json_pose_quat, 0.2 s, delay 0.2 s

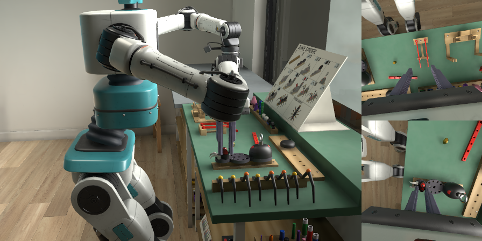R 342 -129 63, 0 0 -100, 100 2 0, 21. L 410 192 137, 0 0 -100, -2 100 0, 64. Base. Camera 161 -1146 497, 4 95 -31, 100 -5 -2
{"right": {"position": [0.342, -0.129, 0.063], "rotation": [0.001, 0.701, 0.713, 0.000], "gripper": 0.021}, "left": {"position": [0.410, 0.192, 0.137], "rotation": [0.000, 0.010, -1.000, -0.001], "gripper": 0.064}, "base": [0.000, 0.000, 0.000]}

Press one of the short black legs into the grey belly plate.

{"right": {"position": [0.342, -0.129, 0.072], "rotation": [0.000, 0.701, 0.713, 0.000]}}
